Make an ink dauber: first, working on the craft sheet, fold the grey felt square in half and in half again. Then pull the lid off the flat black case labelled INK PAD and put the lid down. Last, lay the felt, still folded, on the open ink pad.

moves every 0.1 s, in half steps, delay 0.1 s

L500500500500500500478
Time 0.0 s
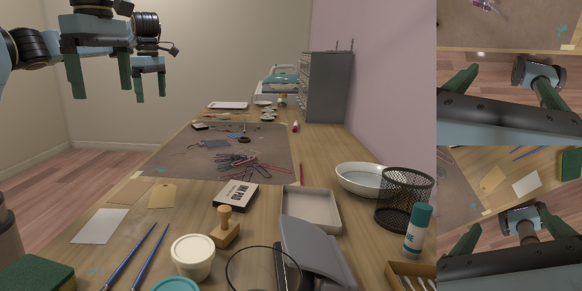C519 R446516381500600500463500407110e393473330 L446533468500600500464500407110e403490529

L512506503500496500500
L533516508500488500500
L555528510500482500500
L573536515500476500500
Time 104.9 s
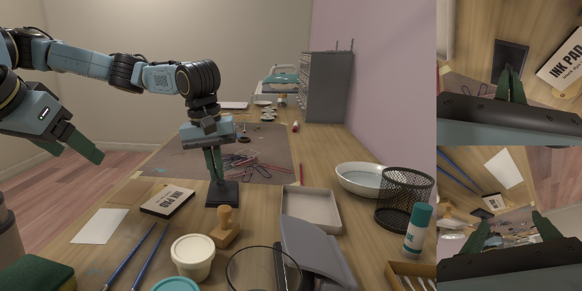C519 R443537353527577558409500542082e364501283 L498565387517598498402517511005e438512443

L502526500
L500514500
hold
hold
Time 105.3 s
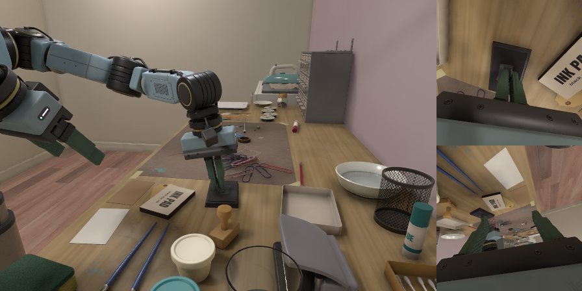C519 R443537353527577558409500542082e364501283 L499570387518598498402518511005e437514442

L500502500500500502533
L500500500
L500484500
L498466500
L494458500
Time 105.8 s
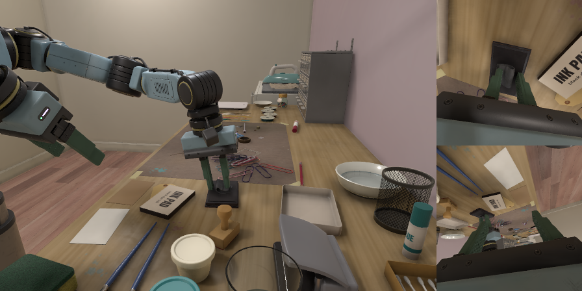C519 R443537353527577558409500542082e364501283 L499568387517599498402517511033e437513441

L492456501
L492456501e505478518
L492462503
L494476502500500500500
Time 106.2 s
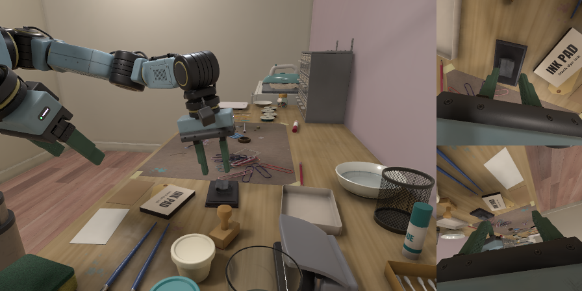C519 R443537353527577558409500542082e364501283 L497559387517599498402517511038e439510444

hold
hold
hold
L483488515500500500540
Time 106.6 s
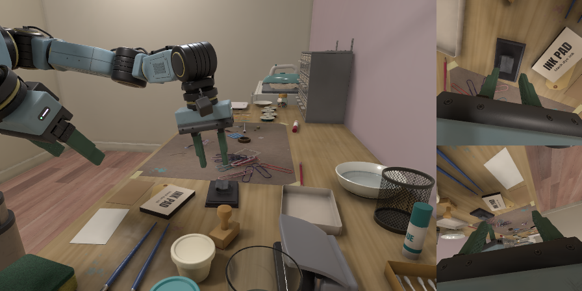C519 R443537353527577558409500542082e364501283 L497556387517599498402517511038e439508446

L466472532500500500540
L452458552500500500540
L440450560500500500540
L434446565500500500540
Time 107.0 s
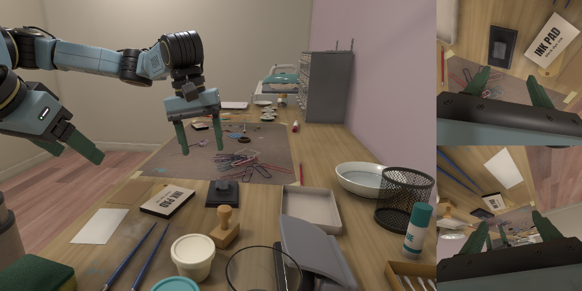C519 R443537353527577558409500542082e364501283 L489549396518598498402518511076e440509457

L436450563500500502527
L451462550e494484561
L468474534e495480544
L483486517e498486522
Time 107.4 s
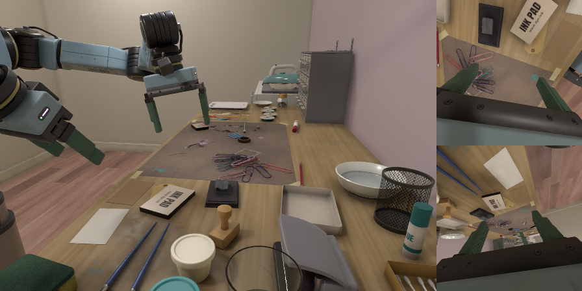C519 R443537353527577558409500542082e364501283 L477540408518598498402518511110e439507474

hold
hold
hold
hold
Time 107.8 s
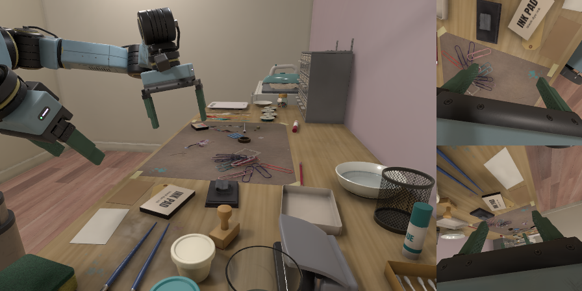C519 R443537353527577558409500542082e364501283 L476539409517598498402517511110e439506477

hold
hold
hold
hold
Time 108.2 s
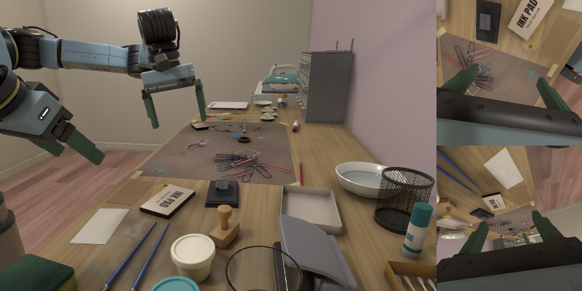C519 R443537353527577558409500542082e364501283 L476539409517599498402517511110e439506477

hold
hold
hold
hold
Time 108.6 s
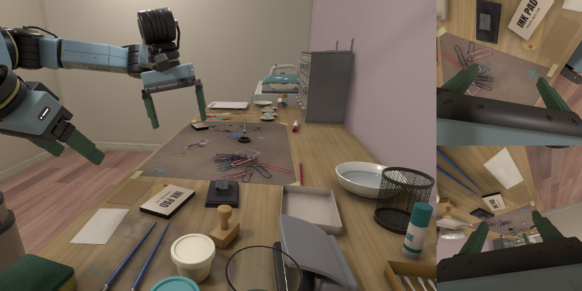C519 R443537353527577558409500542082e364501283 L476539409517599498402517511110e439506477

done
